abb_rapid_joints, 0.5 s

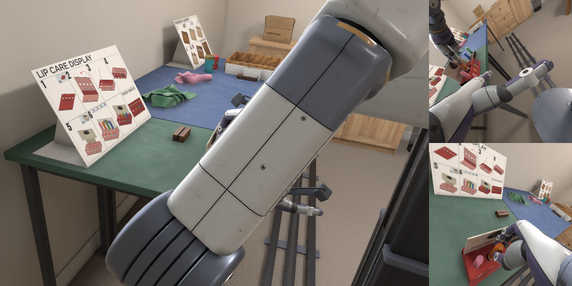R joints 16 49 -74 129 -15 -95 120, 356 -201 910, 21 11 -97, 75 -66 9, 10, tips 15 32 124, 23 58 126, 6 57 125, -10 42 56, -22 42 51. L joints 30 39 -105 121 2 -44 34, 179 8 835, -4 -2 -100, -29 96 -1, 96, tips 123 -21 42, 27 -144 97, 4 -153 102, -18 -145 97, -39 -123 85. Torso joints 857. Base. Camera 113 626 1350, 28 -84 -46, -93 -36 10
T_ROB_R: MoveAbsJ [15.5,49.1,-73.7,129.3,-15.4,-94.9,120.5], vmax, fine, tool0;
T_ROB_R: g_MoveTo 10.1;
T_ROB_R: Set_thumb [15.4,32.4,123.9];
T_ROB_R: Set_index [23.4,57.7,125.5];
T_ROB_R: Set_middle [6.0,57.2,125.1];
T_ROB_R: Set_ring [-10.1,42.5,56.1];
T_ROB_R: Set_little [-21.8,41.5,51.3];
T_ROB_L: MoveAbsJ [30.0,38.8,-104.6,120.9,2.5,-43.7,34.3], vmax, fine, tool0;
T_ROB_L: g_MoveTo 96.0;
T_ROB_L: Set_thumb [122.8,-21.2,42.0];
T_ROB_L: Set_index [26.8,-143.7,96.6];
T_ROB_L: Set_middle [4.0,-153.4,102.0];
T_ROB_L: Set_ring [-18.1,-145.0,97.4];
T_ROB_L: Set_little [-38.7,-122.9,84.9];
Set_torso [857.0];
Set_base [0.0,0.0,0.0];

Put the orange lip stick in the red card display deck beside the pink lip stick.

T_ROB_R: MoveAbsJ [14.9,49.5,-73.7,128.6,-16.3,-93.0,121.9], vmax, fine, tool0;
T_ROB_R: g_MoveTo 0.0;
T_ROB_R: Set_thumb [18.2,55.7,114.3];
T_ROB_R: Set_index [21.1,44.8,120.1];
T_ROB_R: Set_middle [5.7,45.6,119.7];
T_ROB_R: Set_ring [-10.5,42.0,56.4];
T_ROB_R: Set_little [-21.1,40.7,52.1];
T_ROB_L: MoveAbsJ [30.0,38.9,-104.6,120.9,2.5,-43.6,34.3], vmax, fine, tool0;
T_ROB_L: Set_thumb [123.1,-20.8,42.7];
T_ROB_L: Set_index [26.9,-143.7,96.6];
T_ROB_L: Set_middle [3.6,-153.1,101.4];
T_ROB_L: Set_ring [-18.5,-145.6,96.8];
Set_base [0.0,-0.1,0.0];
